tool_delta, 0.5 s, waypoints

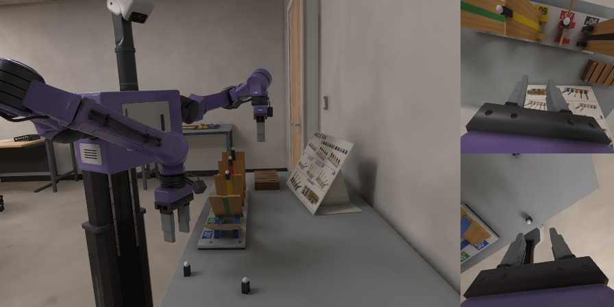R -151 338 746, -1 100 -1, -46 -1 -89, 50. L 108 175 1190, 0 100 0, 9 0 100, 38. Base. Camera 472, -1 19 98, 100 5 0

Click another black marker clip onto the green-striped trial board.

R507477566501501444500 L495506499499499500500 B500500500
